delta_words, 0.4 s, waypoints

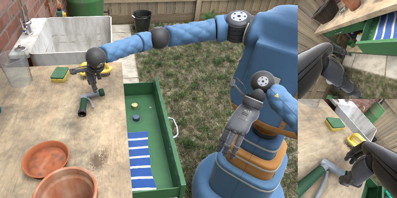R -227 633 841, 2 100 1, -36 0 93, 46, tips 17 17 124, 26 79 125, 6 79 124, -13 40 67. L 291 637 549, 0 100 0, 61 0 79, 96, tips 17 13 122, 29 -106 123, 6 -107 125, -18 -107 121. Camera 853, 1 64 77, 100 -2 0

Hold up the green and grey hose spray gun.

R left 6 down 42 away 3 tipaway 0 close 2t499499499i500498500m500498500r500500500 L right 0 tipaway 0
